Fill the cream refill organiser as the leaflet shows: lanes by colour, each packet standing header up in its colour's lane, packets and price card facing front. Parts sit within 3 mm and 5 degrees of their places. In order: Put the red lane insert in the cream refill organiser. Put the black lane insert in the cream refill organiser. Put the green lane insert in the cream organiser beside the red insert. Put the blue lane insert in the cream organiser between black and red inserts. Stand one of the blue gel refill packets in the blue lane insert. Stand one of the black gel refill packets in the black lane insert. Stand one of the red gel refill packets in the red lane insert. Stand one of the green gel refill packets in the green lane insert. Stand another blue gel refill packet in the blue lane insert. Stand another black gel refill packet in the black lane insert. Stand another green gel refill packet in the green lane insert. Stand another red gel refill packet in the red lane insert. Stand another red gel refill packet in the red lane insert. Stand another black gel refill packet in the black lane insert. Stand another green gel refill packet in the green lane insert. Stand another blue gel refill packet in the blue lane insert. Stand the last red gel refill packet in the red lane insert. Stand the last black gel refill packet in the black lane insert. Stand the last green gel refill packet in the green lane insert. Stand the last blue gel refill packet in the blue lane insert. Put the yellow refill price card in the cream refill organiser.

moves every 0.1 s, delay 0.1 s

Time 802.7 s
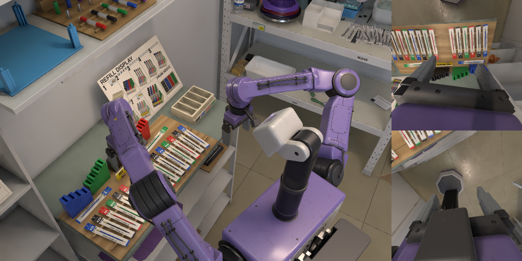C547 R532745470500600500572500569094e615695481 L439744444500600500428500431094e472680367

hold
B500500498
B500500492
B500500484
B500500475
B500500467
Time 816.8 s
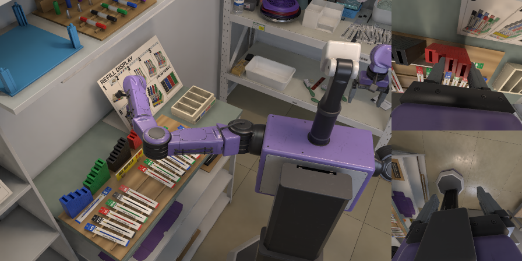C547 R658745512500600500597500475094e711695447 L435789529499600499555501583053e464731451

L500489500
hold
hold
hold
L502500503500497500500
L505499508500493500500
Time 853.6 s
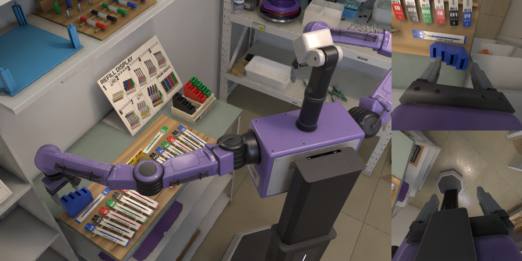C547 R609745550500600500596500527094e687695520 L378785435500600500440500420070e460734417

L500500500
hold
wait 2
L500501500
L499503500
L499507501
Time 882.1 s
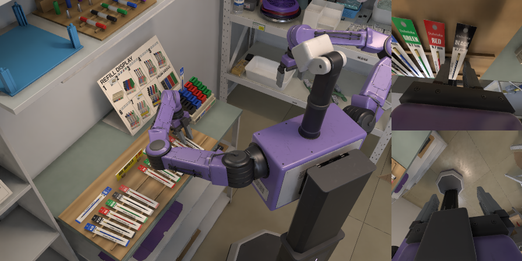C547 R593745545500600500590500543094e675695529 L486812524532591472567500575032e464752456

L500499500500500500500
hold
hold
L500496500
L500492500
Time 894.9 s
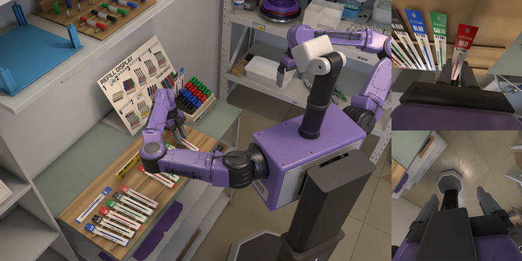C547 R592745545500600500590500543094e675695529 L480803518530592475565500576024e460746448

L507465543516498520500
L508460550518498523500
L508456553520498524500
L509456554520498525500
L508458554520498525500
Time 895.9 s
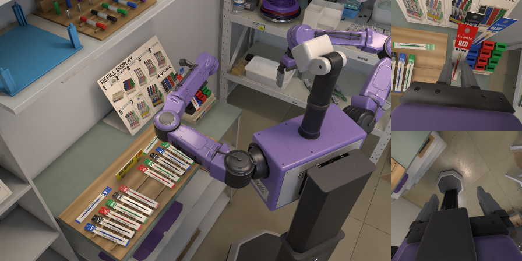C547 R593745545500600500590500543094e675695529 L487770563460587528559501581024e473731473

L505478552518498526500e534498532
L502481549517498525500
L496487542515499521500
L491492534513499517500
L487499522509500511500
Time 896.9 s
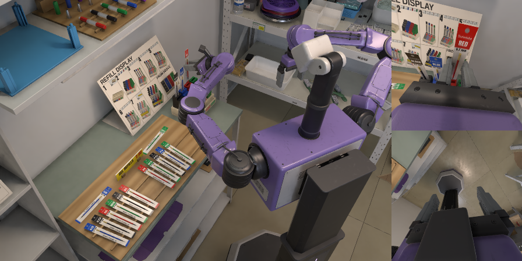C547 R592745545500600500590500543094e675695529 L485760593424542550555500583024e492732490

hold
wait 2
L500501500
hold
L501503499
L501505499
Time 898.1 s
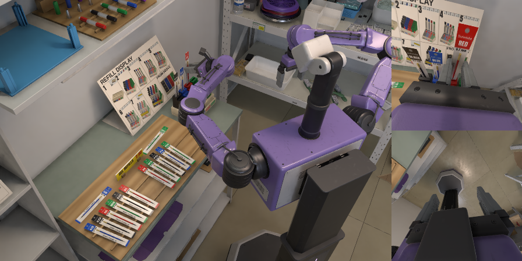C547 R593745545500600500590500543094e675695529 L486763593424542550555500583024e492733490

L500501500
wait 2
L500502500
L499505500
L499510500
L499515500
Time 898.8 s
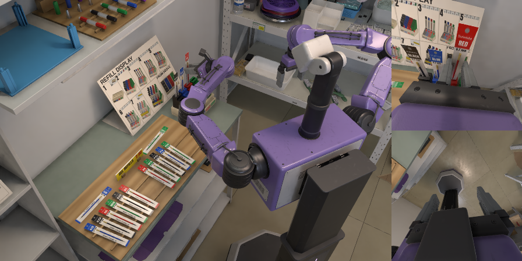C547 R593745545500600500590500543094e675695529 L485764593424542550555500584024e492734490

L500520501
L500523501501500500500
L500522500
L500518499
L500512499
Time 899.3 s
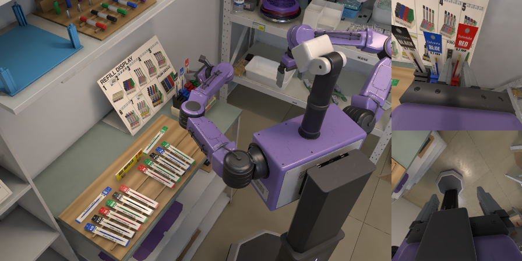C547 R593745545500600500590500543094e675695529 L485773593424542550555499584024e492739490

L500507500500500500510
L500503500500500500508
hold
hold
hold
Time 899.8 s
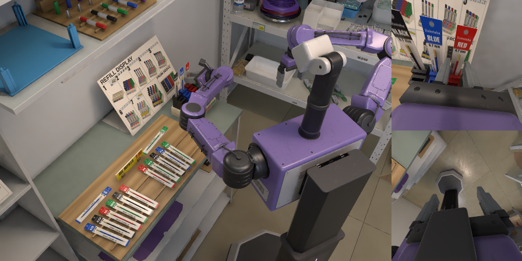C547 R593745545500600500590500543094e675695529 L485777593424542550555499584032e492740490

hold
hold
L503499498
L506499496
L511498491499500499500
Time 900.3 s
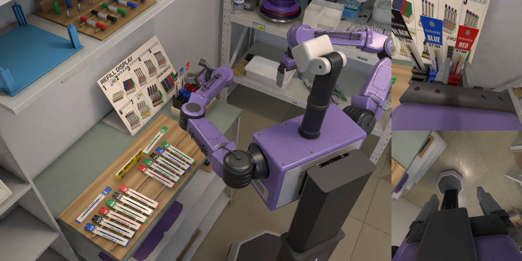C547 R593745545500600500590500543094e675695529 L485777593424542550555499584032e492740490

L513498486498500498500
L512500477495500494500
L507505469492501489500
L500509461488501483500
L493511455486501479500
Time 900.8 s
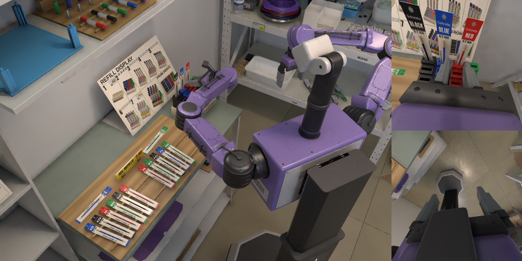C547 R593745545500600500590500543094e675695529 L491777585428550548556500583032e488737487

L489513451484501477500
L488513449482502476500e466506463
L488514448481502475500
L488514448481502474500
L488516447482501474500
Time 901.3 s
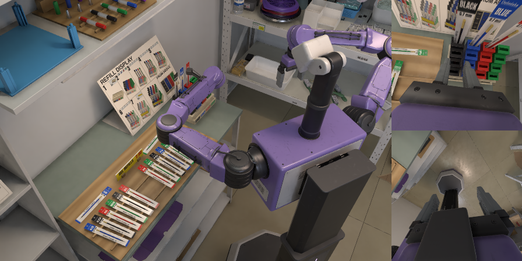C547 R593745545500600500590500543094e675695529 L486783562453582533558501581032e471738471

L488517446482501475500
L489520444481501475500
L488522444481502475500
L488523443480502475500
L488523443481502475500
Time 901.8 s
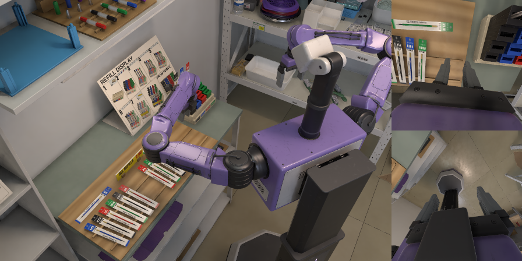C547 R593745545500600500590500543094e675695529 L481791537491599507560500580032e462741453

L488524445481501476500
L489524449483501478500
L491522459486501482500
L493520469489501487500
L496516482493501492500
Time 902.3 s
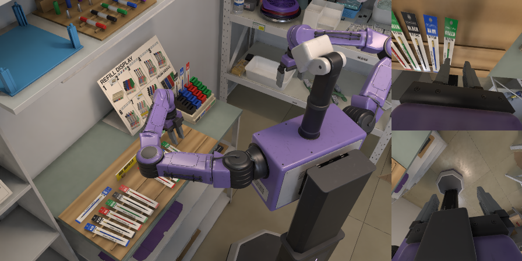C547 R592745544500600500590500543094e675695529 L476802513526594479563500578032e458744441

L498512491
L500506497
hold
hold
L500500500
hold
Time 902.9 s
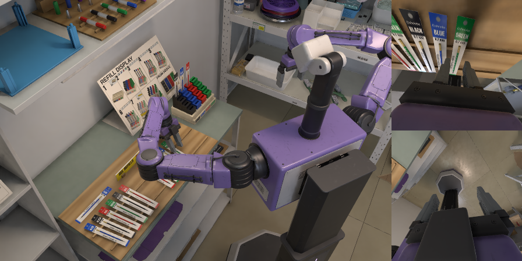C547 R593745545500600500590500543094e675695529 L475807508532591473563500577032e458746440

hold
L500500500
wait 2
L500501500
L500502500
L500505500
L500508500
L500510500
L500509499
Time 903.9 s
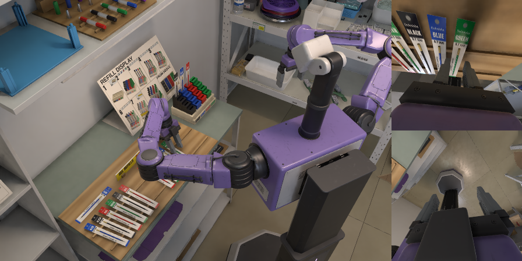C547 R593745545500600500590500543094e675695529 L475809508532591473563500577032e459746440

L500507499
L500505500
L500503500
hold
hold
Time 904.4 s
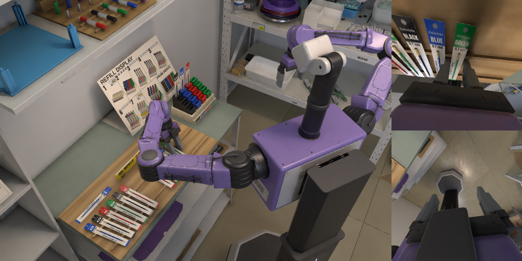C547 R593745545500600500590500543094e675695529 L475812508532591473563500577032e459747440

L500500500500500499483
hold
hold
hold
L500499500
L500496500
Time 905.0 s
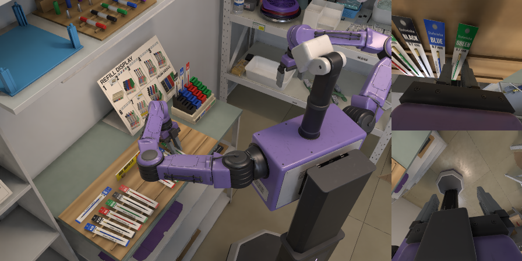C547 R593745545500600500590500543094e675695529 L475812508533591473563500577024e459747440

L500491500e500501498
L500487500
L500485500
L500485500
L500487500
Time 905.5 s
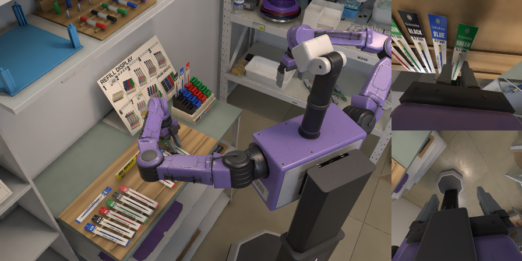C547 R593745545500600500590500543094e675695529 L474807508533591473563500577024e459747440

hold
L500497500
hold
hold
L503497504501499502500
L506492510503499505500
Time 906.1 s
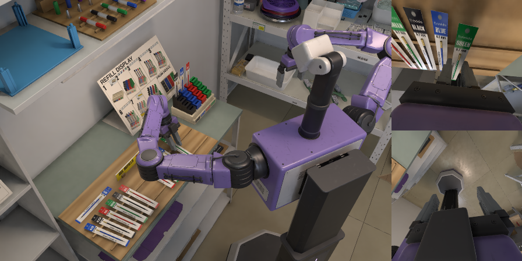C547 R593745545500600500590500543094e675695529 L475805508533591473563500577024e458746440

L511484521507499509500
L515478530510499513500
L520471540513499517500
L523466547515499520500
L525462551517499522500
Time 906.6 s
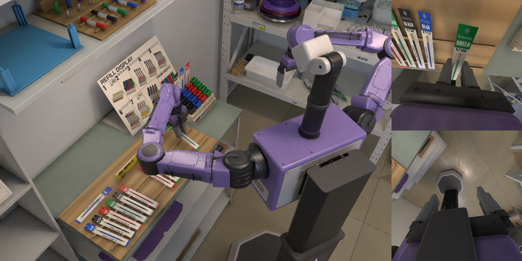C547 R592745544500600500590500543094e675695529 L481795521515598487562501579024e459743444

L525461551517498522500
L524461552518498522500
L522463553517499522500
L518466556517499522500
L514469560517499523500e529485544
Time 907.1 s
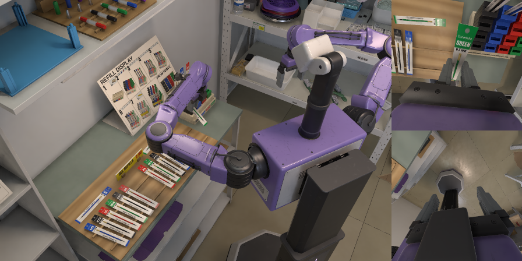C547 R593745544500600500590500543094e675695529 L492777546479597514559501580024e465735461

L510473564518498524500e533488543
L507476566518498524500
L505478568517499524500
L504478568517499524500
L501480565517499524500
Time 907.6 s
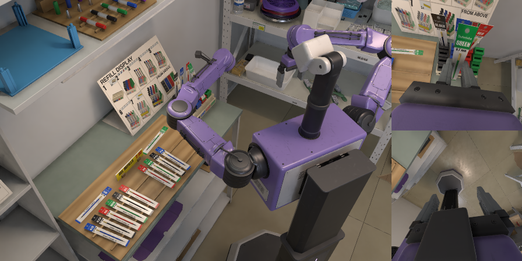C547 R593745545500600500590500543094e675695529 L496765576446576536557501582024e482728482

L497483560516499523500
L491489549513499519500
L488495538511500515500
L486500524507500510500
L488503513504500506500
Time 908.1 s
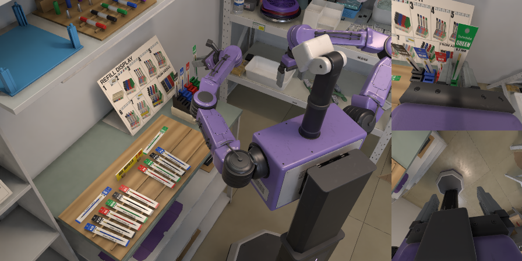C547 R593745545500600500590500543094e675695529 L494759600426546548555500584024e503731495

L491503505502500503500
L495502502
hold
hold
L499501500
hold
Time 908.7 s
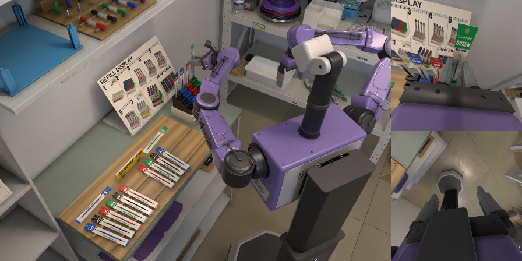C547 R593745545500600500590500543094e675695529 L491760603424542550555500584024e506733496

hold
hold
L500501499
L500502499
L500504499
L501505500
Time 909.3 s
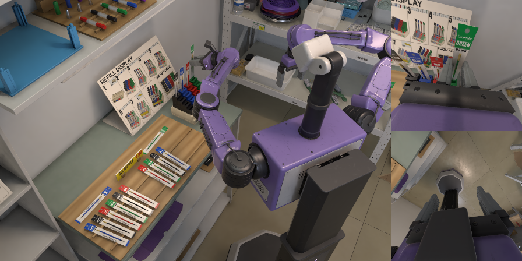C547 R593745545500600500590500543094e675695529 L491760603424542550555500584024e505733496

L501506500
L501507500
L500506500
L500504500
hold
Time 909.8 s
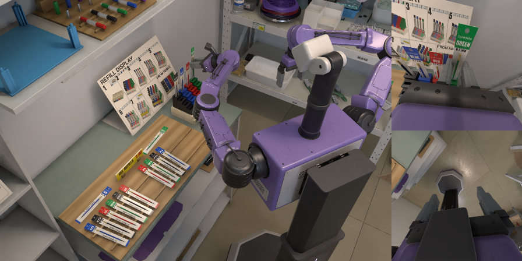C547 R593745545500600500590500543094e675695529 L492763603424542550555500584024e506735496

hold
L500500499
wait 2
L499502500
L499505501
L500510501
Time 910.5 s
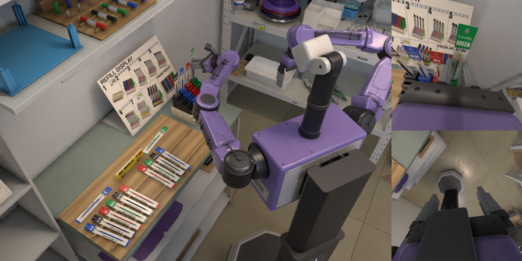C547 R593745545500600500590500543094e675695529 L491764603424542550555500584024e505735496

L500515500
L499521500
L499523500
L500522500
L501518499
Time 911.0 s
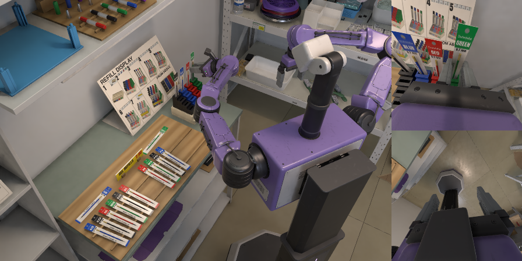C547 R593745545500600500590500543094e675695529 L491771603424542550555500584024e506739497

L500512499
L500507500500500500510
L500503500500500500508
hold
hold
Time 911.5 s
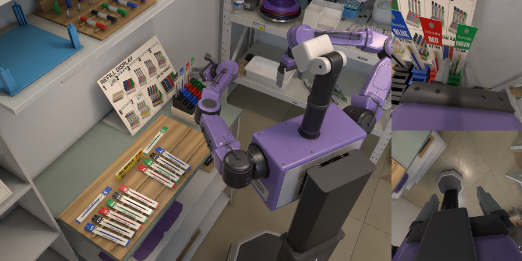C547 R593745545500600500590500543094e675695529 L491777603424542550555500584032e507741497

hold
hold
L502499498
L506499495
L510498490499500499500
L512499483498500497500
